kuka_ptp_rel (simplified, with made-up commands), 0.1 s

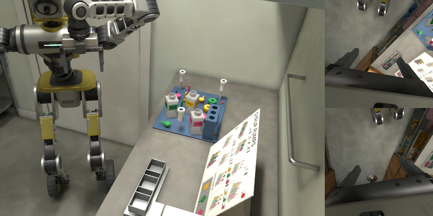R joints 144 41 -112 103 -48 98 -123, 362 -176 404, 0 0 -100, 0 100 0, 110. L joints 137 35 -105 98 -51 98 -119, 378 138 402, 0 0 -100, 0 100 0, 110. Torso joints 378. Base. Camera 1306 226 920, -78 17 -60, 17 98 5

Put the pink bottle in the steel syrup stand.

R: PTP_REL {A1 -0.01, A2 -0.17, A3 0.06, A4 -0.14, A5 0.05, A6 0.01, A7 0.04}
L: PTP_REL {A1 0.03, A2 0.03, A3 0.01, A4 0.05, A5 0.01, A6 0.00, A7 0.03}
SET_base({forward 13.1, left -0.3, turn_left 1.73})
